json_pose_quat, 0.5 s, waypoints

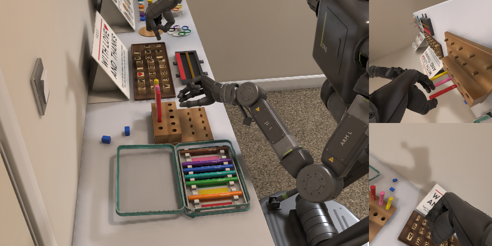R 563 -254 252, 0 0 -100, 100 5 0, 0, tips 21 44 80, 18 47 124, 6 44 75, -10 40 67, -22 39 60. L 500 -36 136, 96 5 -29, -5 100 -1, 20, tips 15 -29 125, 23 -64 126, 6 -64 125, -10 -40 66, -22 -39 59. Base. Camera 573 1014 851, -6 -79 -61, -100 8 -1
{"right": {"position": [0.563, -0.254, 0.252], "rotation": [0.001, -0.689, -0.724, 0.000], "gripper": 0.000, "thumb": [0.021, 0.044, 0.080], "index": [0.018, 0.047, 0.124], "middle": [0.006, 0.044, 0.075], "ring": [-0.010, 0.040, 0.067], "little": [-0.022, 0.039, 0.060]}, "left": {"position": [0.500, -0.036, 0.136], "rotation": [0.597, -0.024, 0.802, 0.013], "gripper": 0.020, "thumb": [0.015, -0.029, 0.125], "index": [0.023, -0.064, 0.126], "middle": [0.006, -0.064, 0.125], "ring": [-0.010, -0.040, 0.066], "little": [-0.022, -0.039, 0.059]}, "base": [0.000, 0.000, 0.000]}

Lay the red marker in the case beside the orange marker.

{"right": {"position": [0.564, -0.253, 0.252], "thumb": [0.021, 0.045, 0.080], "index": [0.017, 0.048, 0.124], "middle": [0.006, 0.044, 0.074]}, "left": {"position": [0.565, -0.056, 0.114], "rotation": [0.664, -0.019, 0.748, 0.018], "thumb": [0.014, -0.029, 0.125], "middle": [0.006, -0.063, 0.125], "little": [-0.021, -0.039, 0.058]}}
